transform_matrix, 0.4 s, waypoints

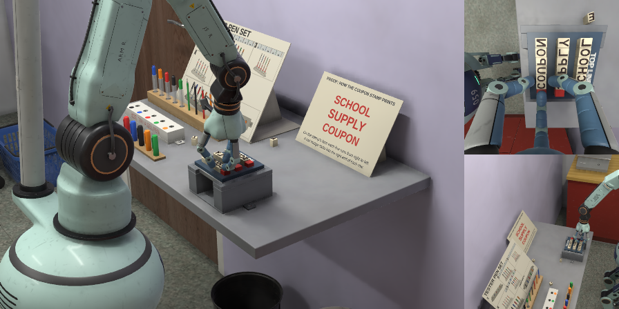R 318 70 106, 0 20 -98, 86 -50 -10, 23, tips 0 -22 146, 19 10 146, -13 7 143. Base. Camera -531 -1244 868, 50 75 -43, 82 -57 -4
matrix: 0.508 0.861 0.003 0.318 0.843 -0.498 0.201 0.070 0.174 -0.099 -0.980 0.106; gripper: 0.023; thumb: 0.000 -0.022 0.146; index: 0.019 0.010 0.146; middle: -0.013 0.007 0.143
base: 0.000 0.000 0.000

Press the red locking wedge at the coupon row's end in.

matrix: 0.509 0.861 -0.003 0.318 0.843 -0.498 0.201 0.072 0.172 -0.105 -0.980 0.114; gripper: 0.071; thumb: 0.000 -0.039 0.146; index: 0.037 0.022 0.146; middle: -0.050 0.029 0.148
